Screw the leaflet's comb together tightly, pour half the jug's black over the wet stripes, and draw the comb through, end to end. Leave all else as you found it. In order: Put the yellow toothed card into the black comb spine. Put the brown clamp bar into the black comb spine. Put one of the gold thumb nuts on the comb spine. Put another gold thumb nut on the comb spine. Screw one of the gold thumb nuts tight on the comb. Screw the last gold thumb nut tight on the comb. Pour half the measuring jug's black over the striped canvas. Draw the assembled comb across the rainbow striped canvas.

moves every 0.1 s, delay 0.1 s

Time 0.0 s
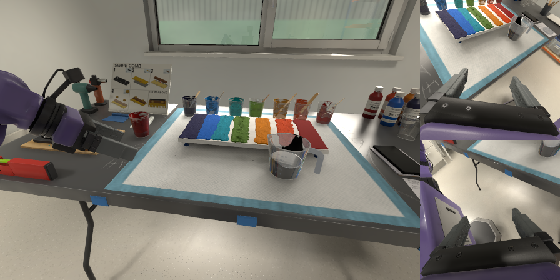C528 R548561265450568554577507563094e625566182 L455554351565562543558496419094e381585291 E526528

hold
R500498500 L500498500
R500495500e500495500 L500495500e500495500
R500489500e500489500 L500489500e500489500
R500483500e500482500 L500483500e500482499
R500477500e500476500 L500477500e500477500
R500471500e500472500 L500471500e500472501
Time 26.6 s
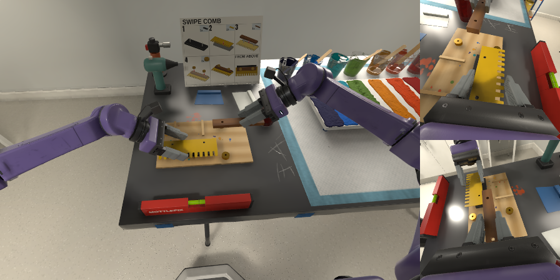C552 R524614362421562494493500600027e613581295 L482626345579562506507500400067e383580281 E495552

L500506500
L500506500
L500506500
L500506500
L500506500
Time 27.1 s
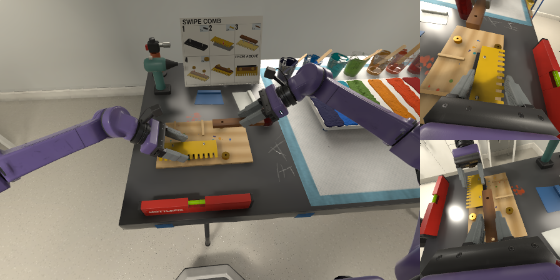C552 R524614362421562494493500600027e613581295 L482629346579562506507500400067e383581281 E495552

L500506500
L500506499
L500506499
hold
L500503500
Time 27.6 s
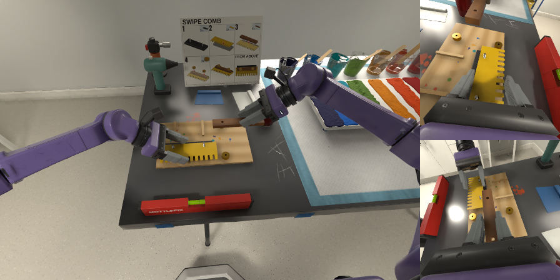C552 R524614362421562494493500600027e613581295 L482632345579562506507500400067e383582281 E495552

hold
hold
hold
L500499500500500500513
hold
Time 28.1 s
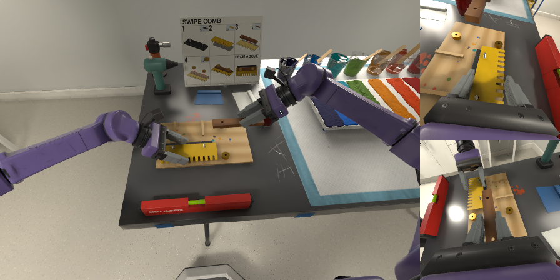C552 R524614362421562494493500600027e613581295 L482632345579562506507500400069e384582281 E495552

hold
hold
R497500499 L500498500
R480503494 L499488500
R461507488 L498477500
R446509484 L492472501500500499500
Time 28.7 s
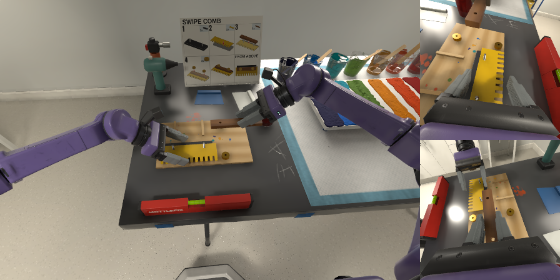C552 R521615362421562494493501600027e612581295 L482630346579562506507500400080e383582281 E495552

R441509482 L483474502
R440509482 L467483504500500498500
R441510482501500501500 L454492506500500497500
R442511482 L445498508500500496500
R447512484 L446499508
